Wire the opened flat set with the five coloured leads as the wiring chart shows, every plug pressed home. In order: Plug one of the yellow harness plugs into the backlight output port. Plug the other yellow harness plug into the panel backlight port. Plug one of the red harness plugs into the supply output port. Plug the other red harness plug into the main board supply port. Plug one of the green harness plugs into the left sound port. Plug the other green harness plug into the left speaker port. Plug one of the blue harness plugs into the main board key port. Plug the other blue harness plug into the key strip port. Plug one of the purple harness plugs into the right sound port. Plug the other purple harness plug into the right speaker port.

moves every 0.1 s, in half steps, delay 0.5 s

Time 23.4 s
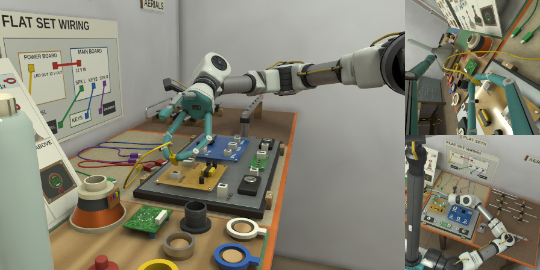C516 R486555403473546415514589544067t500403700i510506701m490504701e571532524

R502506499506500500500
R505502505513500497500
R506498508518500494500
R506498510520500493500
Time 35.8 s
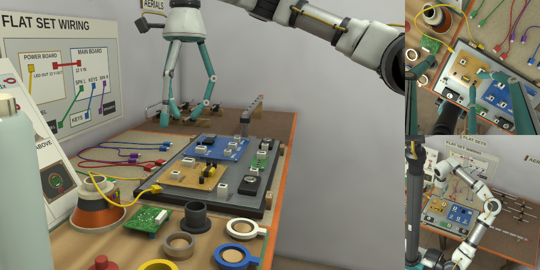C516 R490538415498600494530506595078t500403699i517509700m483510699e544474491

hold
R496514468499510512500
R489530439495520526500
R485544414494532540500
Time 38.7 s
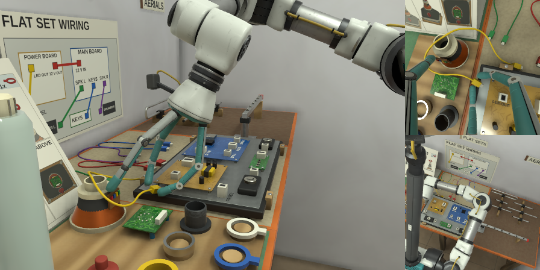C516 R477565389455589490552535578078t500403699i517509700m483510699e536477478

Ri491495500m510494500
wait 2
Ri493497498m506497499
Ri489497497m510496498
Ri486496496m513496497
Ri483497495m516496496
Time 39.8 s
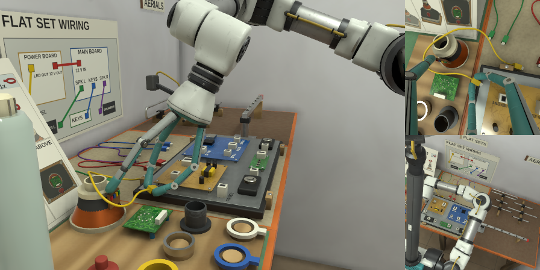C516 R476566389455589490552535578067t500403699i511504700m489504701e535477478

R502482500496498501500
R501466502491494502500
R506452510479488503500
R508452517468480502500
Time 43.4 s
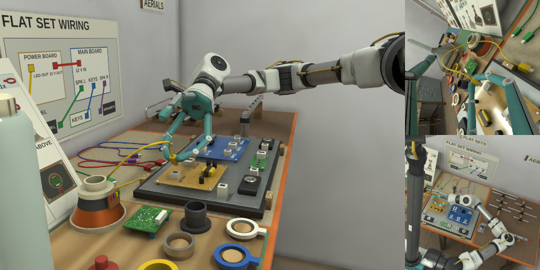C516 R486555403473546415514589544066t500403699i509505700m489504701e570532524

hold
hold
hold
hold
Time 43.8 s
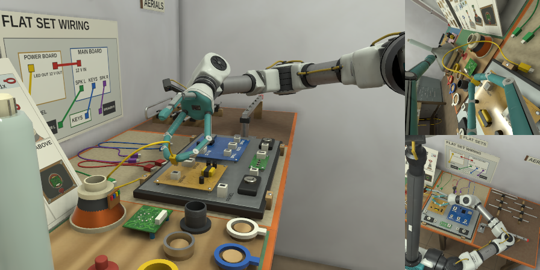C516 R486555403473546415514589544066t500403699i509505700m489504701e570532524

R500508498501496504500
R499518498502492509500
R499522498502492509500
R499518496
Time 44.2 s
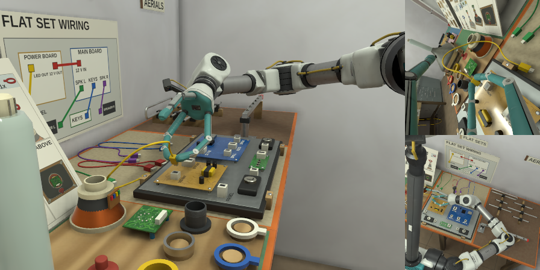C516 R486555403473546415514589544066t500403699i509505700m489504701e570532524

R501514494
R501512494504500501500
R501504496516500496500
R500498498531500492500
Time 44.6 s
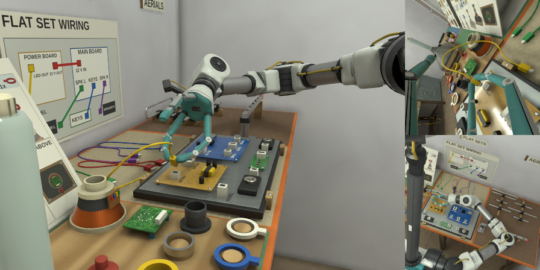C516 R486556403474546415512589544066t500403699i509505700m489504701e570533524

R500492498543500486500
R500492500550500484500e438388476
R500492500550500482500e436386467
R500492500552500482500
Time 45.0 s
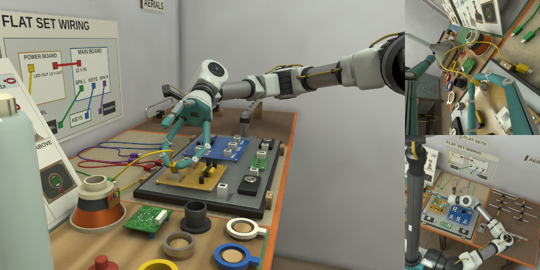C516 R486559402474546415509589545066t500403699i509504700m489504701e570535523

R501494498552500484500
R501494496552500484500
R499496496552502484500
R500496494550502484500
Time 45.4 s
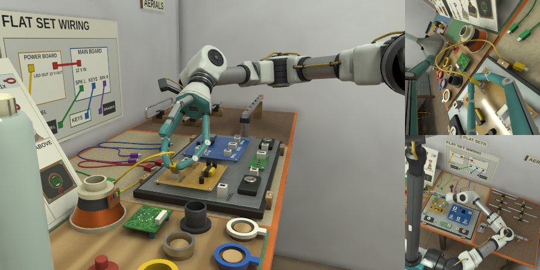C516 R486559402478561424513579560065t500403699i510503700m489502701e563523521

R500500494538500489500
hold
hold
hold
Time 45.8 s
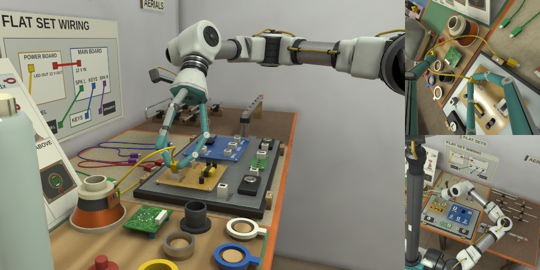C516 R486560403484581443519559579065t500403699i509502700m489501700e553506514

R504502499502500499500
Ri498503500m504507500
Ri496504499m507512499
R502502499i494505498m508513498
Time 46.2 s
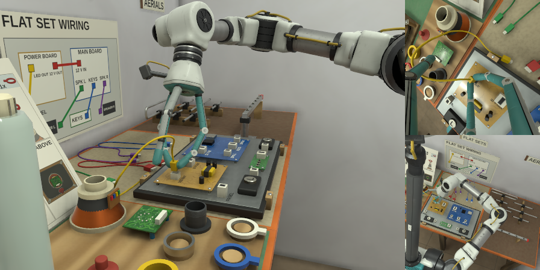C516 R486560404489592462523539589064t500403699i509503700m490500700e546495504

Ri489503497m511511497
Ri485501496m513505496
Ri482498495m515498496
Rt500505500i481496495m516491496
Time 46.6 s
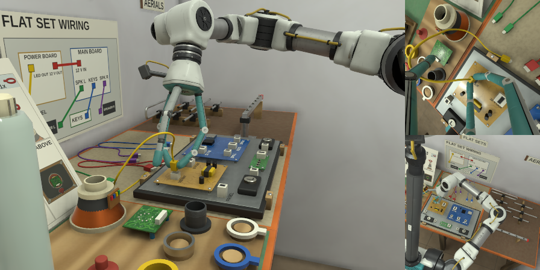C516 R486560404490593464523538590066t500403699i510503700m489500700e545494503

Rt500507501i482495495m513488496
Rt500524506i481496495m513485495
Rt500524505i481497494m515484493
Rt500524504i482500494m518487492
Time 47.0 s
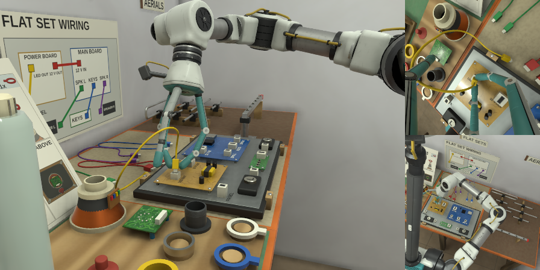C516 R486560404490593464523537590071t500403699i511507700m490512700e545494503

Rt500524502i483501494m521493492
Rt500524500i484502494m525502492
Rt500524499m524504492
Rt500518498i485493494m521506493
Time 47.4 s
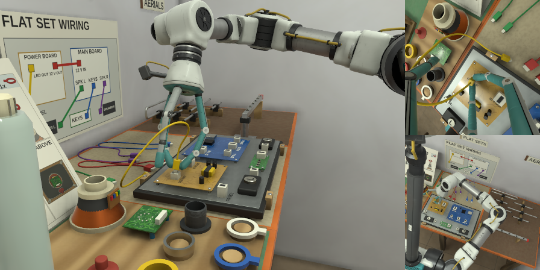C516 R486560405490593464523537590058t500416702i508503700m487505701e545494503

hold
Rt500510497i512495504m483507508
Rt500508496m482507508
Rt500508496
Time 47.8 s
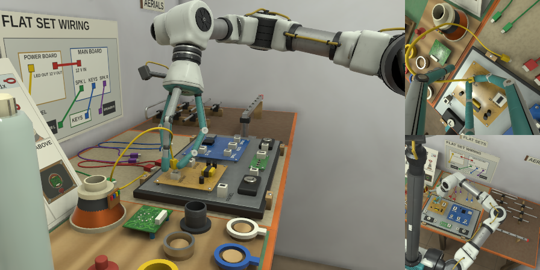C516 R486560405490593464523537590034t500452706i507510700m490496699e545494503

hold
hold
hold
hold
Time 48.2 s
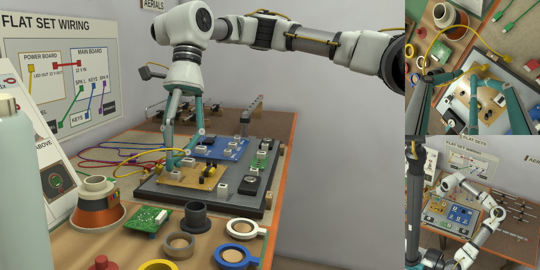C516 R486560404490593464523537590018t500472704i497509697m508498693e545494503

hold
hold
hold
hold
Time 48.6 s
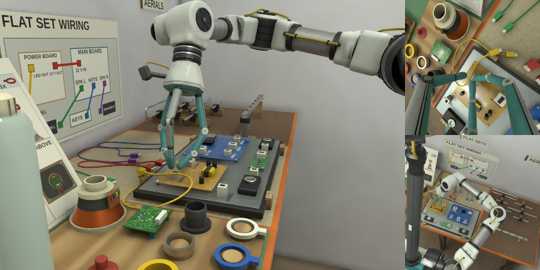C516 R486560404490593464523538590012t500480700i507504700m493504699e545494503

hold
hold
hold
hold
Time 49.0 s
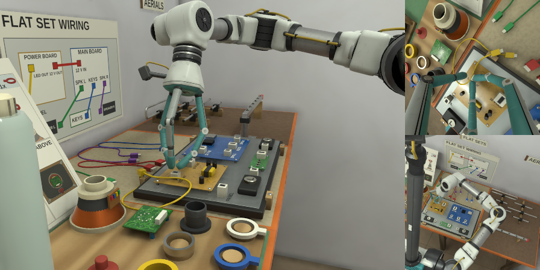C516 R486560404490593464523538590012t500480700i507504700m492504699e545494503

hold
hold
Rt500487500i510506500m490506500
Rt500478503
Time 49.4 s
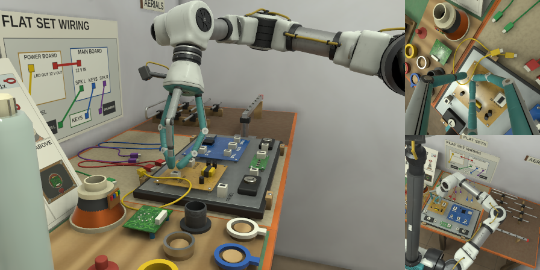C516 R486560404490593464523538590012t500480700i507504700m492504699e545494503

Rt500477503m493504500
Rt500477501i502501500
Rt500476500
Rt500476499
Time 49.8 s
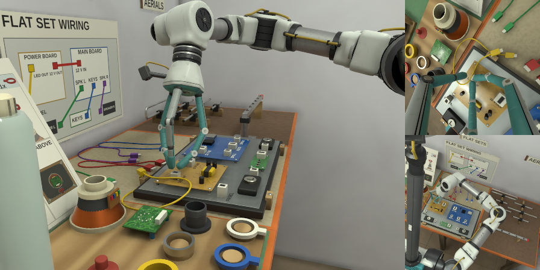C516 R486560404490593464523538590012t500480700i507504700m492504699e545494503

Rt500476497
Rt500476496
Rt500477494
Rt500477493
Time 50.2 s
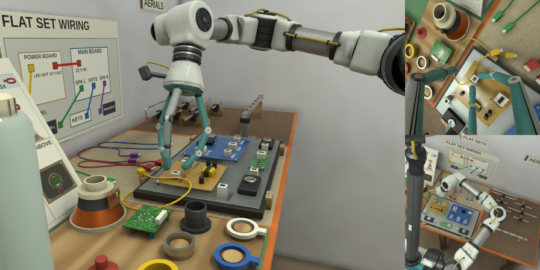C516 R486560404490593464523538590046t500450703i517510700m483510700e545494503

Rt500477491
Rt500481492
Rt500486494
Rt500490496
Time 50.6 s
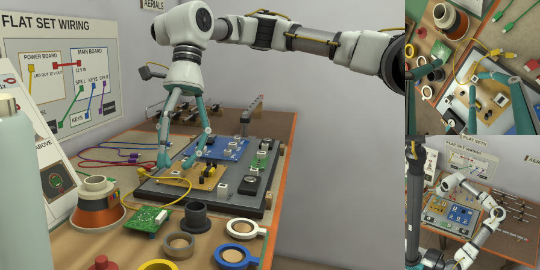C516 R486560404490593464523538590069t500416700i517510700m483510700e545494503

R500496498t500491496
R495480497504492501500t500491495
R486464497510482502500t500490495
R474460495520468503500t500491495
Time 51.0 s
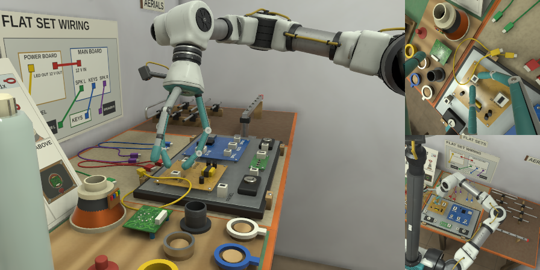C516 R486560404490593464523538590090t500385689i517510700m483510700e545494503

R466468497528454503500
R460482496532444502500t500498498
R457490497532440502500
R458494495531438500500
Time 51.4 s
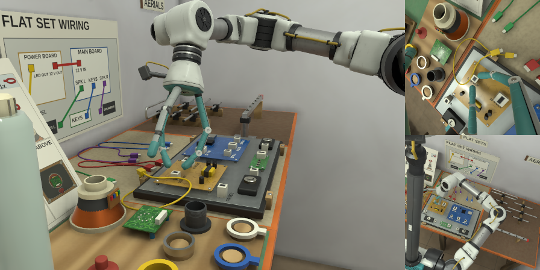C516 R486560404490593464522537590099t500371683i517510700m483510700e545494503

R460498496532438498500e458484407
R458500495530438495500e460486401
R457502497531438493500
R457510497527442491500
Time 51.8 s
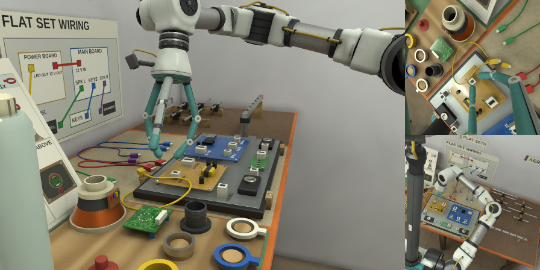C516 R482555405496596474502526596105t500362678i517510700m483510700e539490494

R459518498523448490500
R471516499517464492500
hold
hold
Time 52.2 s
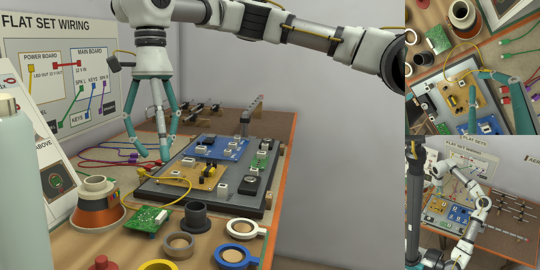C516 R475555406503599490469510595105t500362677i517510700m483510700e533487479

hold
hold
hold
R501498496
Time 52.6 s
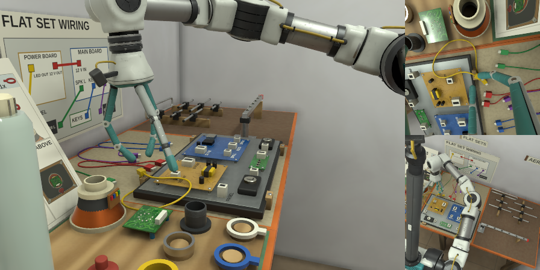C516 R469557406509599505444501583105t500362677i517510700m483510700e528487465

hold
hold
hold
hold
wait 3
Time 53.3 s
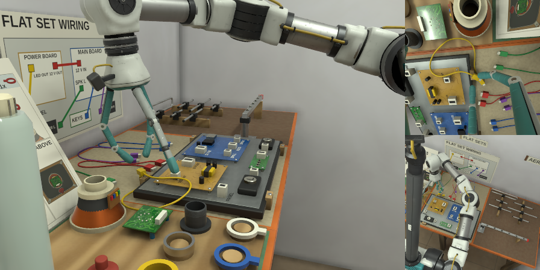C516 R468558407509599507441500581105t500362677i517510700m483510700e527487463

hold
R508520502500500502500
R511540505
R513548505
R509540504
R506526501
R504516499
R502508499
hold
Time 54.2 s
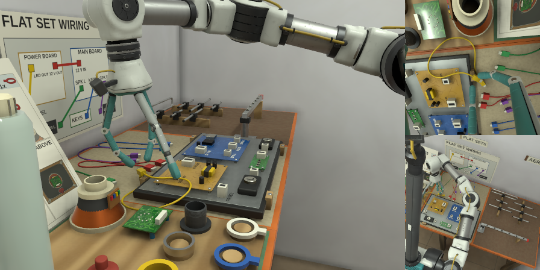C516 R469561407509599507441500581105t500362677i517510700m483510700e527488464

hold
hold
hold
Ri492495500m508496500
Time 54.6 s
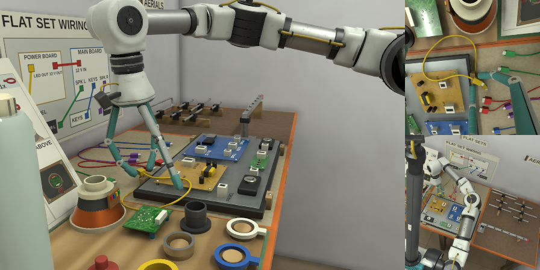C516 R470566408509599506441500581105t500362677i517510700m483510700e527491466

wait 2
Ri496498499m504498499
Ri494498498m505497499
Ri493498497m507496498
Ri491498496m509496497
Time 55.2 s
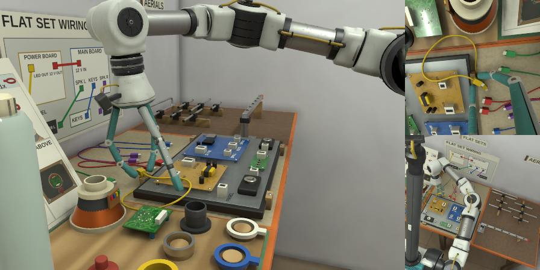C516 R470566408509599506441500581102t500362677i515509700m485509700e527491466

Ri490499496m510498497
Ri490500497m512500496
hold
hold
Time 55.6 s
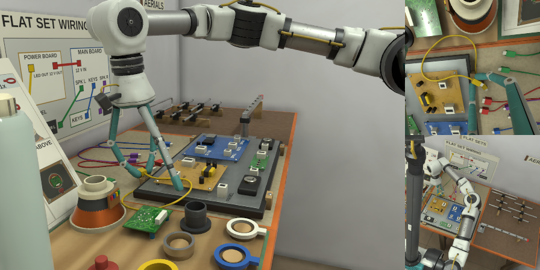C516 R470566408509599506441500581096t500362677i511505700m489506700e527491466

Rt500504503i498501501m502502500
Ri497501501m503502500
Ri495500500m504502499
Ri492499498m506501498
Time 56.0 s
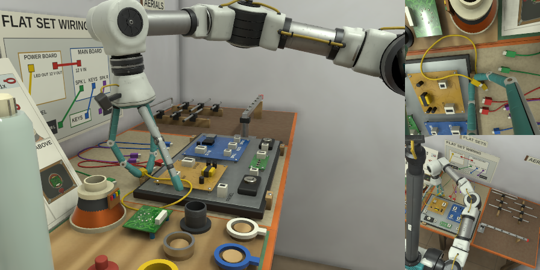C516 R470566408509599506441500581095t500362677i510505699m489504700e527491466

Ri490498497m507499498
Ri489497495m508498497
hold
hold
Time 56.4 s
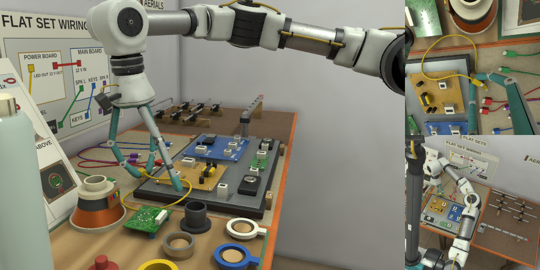C516 R470566408509599506441500581094t500365679i512506701m489506700e527491466

hold
Ri497499500m506497499
Ri495499501m510495499
Ri493498501m513494499
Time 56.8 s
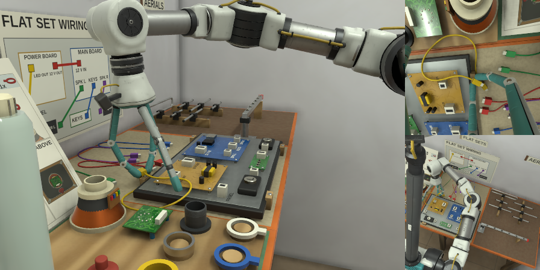C516 R470566408509599506441500581093t500366680i510506700m489507700e527491466

Ri489498499m515495497
Ri485498496m517495495
Ri482499494m516497494
hold
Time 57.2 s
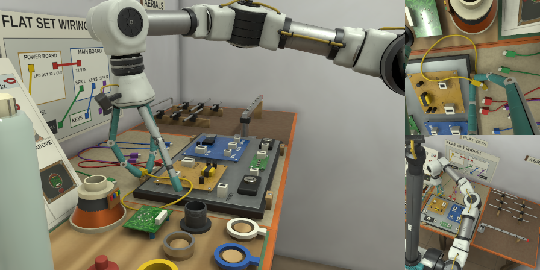C516 R470566408509599506441500581093t500366680i510505699m488506700e527491466

hold
hold
R502482499498502501500
R504466499493506504500
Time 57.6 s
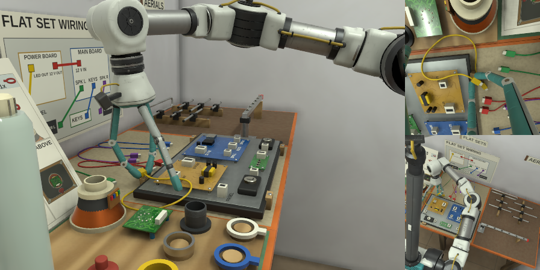C516 R470566408509599506441500581091t500366680i512504702m491503702e527491466

R506456501482516508500
R512456503472526511500
R515462504464534511500
R520468503458538510500
R522472502456538509500
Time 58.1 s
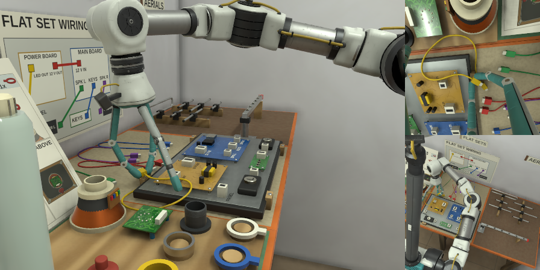C516 R470566408509599506441500581091t500366680i511504702m490503701e527491466

R522478502455538507500
R525482500453538504500e551540600
R527486499454538503500
R527488499452538500500
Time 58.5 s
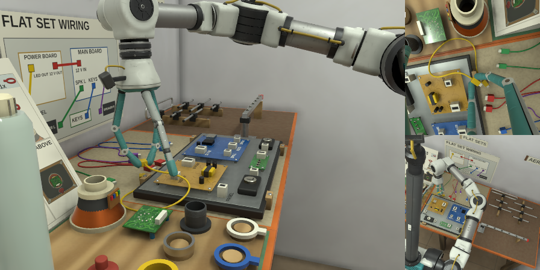C516 R471560407503600494450507586091t500366680i511505702m490503701e531490476

R528492497452536500500
R528494497451534498500
R530496497450532495500
R530496497450532493500
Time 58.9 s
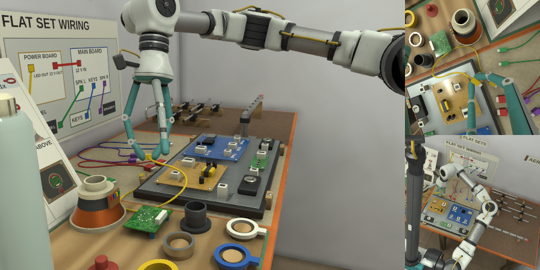C516 R473556406495595470468527591091t500366680i511505702m490503701e538494493

R530498495448530493500
R533500494449528491500
R533504494449526489500
R533512494449524489500
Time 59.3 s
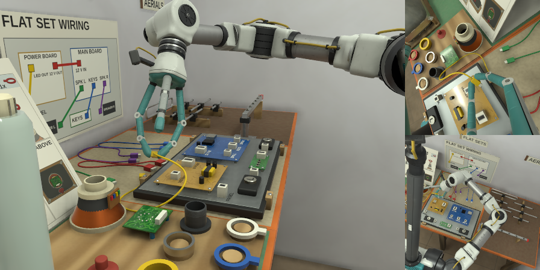C516 R477554405486585449486549586091t500366680i511505702m490503701e547502507

R529520493453520490500
R522518495467514492500
hold
hold
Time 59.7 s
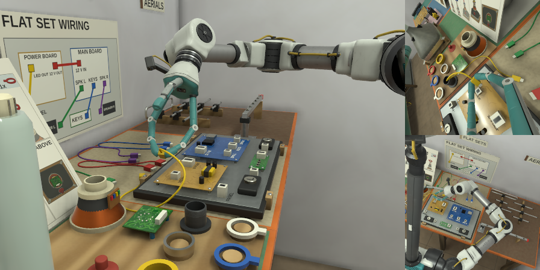C516 R481553403479569431502571570091t500366680i511505702m490503701e557514517

hold
hold
hold
hold
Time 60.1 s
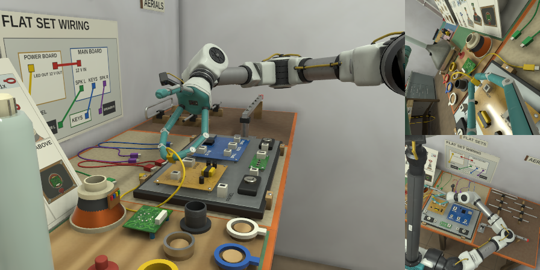C516 R485554402474551418513586549091t500366680i511505702m490503701e567527523

R502504499502496509500
R502510499504494516500
R504514499507490522500
R504516499507490522500
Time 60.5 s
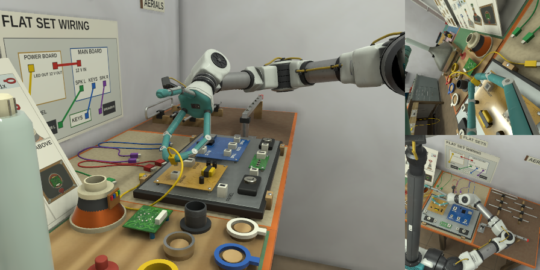C516 R486555402473549417515587547091t500366680i511505702m490503701e568529524

R502514499506492518500
R503514497
R501512496
R501510494502500500500
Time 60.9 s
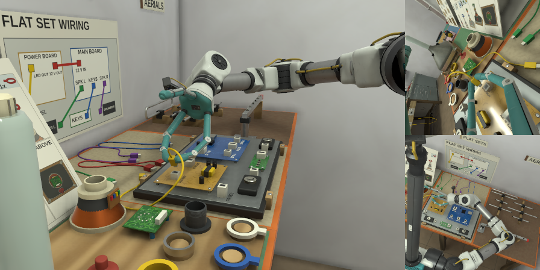C516 R486556402472549417510587548091t500366680i511506702m490503701e569530524

R501504494514500495500e484468498
R503498497527500491500
R502492499538500487500
R502490499545500487500
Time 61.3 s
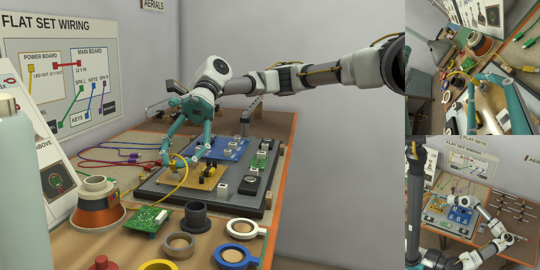C516 R486558402471548417500586550091t500366680i510506702m490503701e570532524

R501490498547500485500
R501490498547500485500
R501492496548500483500
R501494496548500483500
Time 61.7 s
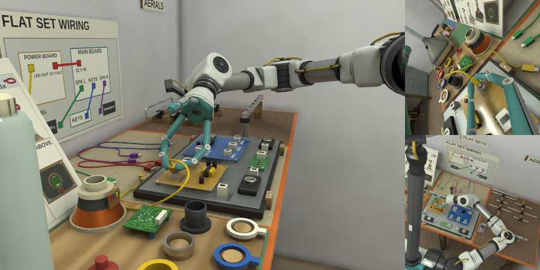C516 R486559402473555421502582557091t500366680i511505702m491501701e568529523

R500492494549500486500e439408433
R500494492549500486500i493500496m500510500e439412424
R500496492549502486500i491501496m500516499e441418417
R500498492545502485500i489502495m500518499e445432416
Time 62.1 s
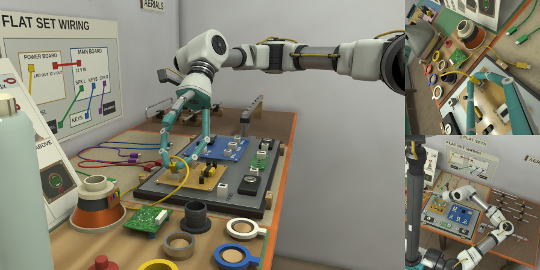C516 R486559402478574436507566575090t500366680i512504702m492499700e559513519

R500498494534500490500i487501495m506513498e463452437
R499498496520500495500i487501496m511501497
Ri491501499m512493497
hold
